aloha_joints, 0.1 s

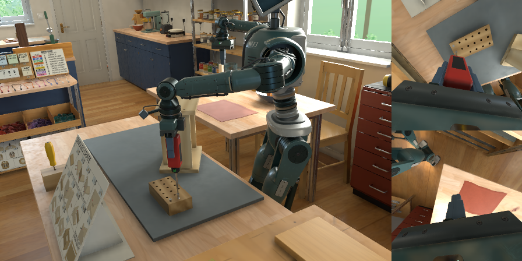R joints 82 114 -63 132 -74 102 -42, 222 -436 350, 0 0 -100, 88 -47 -1, 0. L joints 111 75 -118 92 -85 81 7, 441 463 244, 1 0 -100, -15 -99 0, 42. Torso joints 471. Base. Camera 328 1536 737, 3 -93 -37, -100 -1 -5
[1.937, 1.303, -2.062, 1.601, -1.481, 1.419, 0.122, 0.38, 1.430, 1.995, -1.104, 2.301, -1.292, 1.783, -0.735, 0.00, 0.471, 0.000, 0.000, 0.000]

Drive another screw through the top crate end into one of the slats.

[1.962, 1.307, -2.041, 1.603, -1.475, 1.463, 0.122, 0.29, 1.431, 1.997, -1.105, 2.301, -1.292, 1.781, -0.737, 0.00, 0.471, 0.000, 0.000, 0.000]
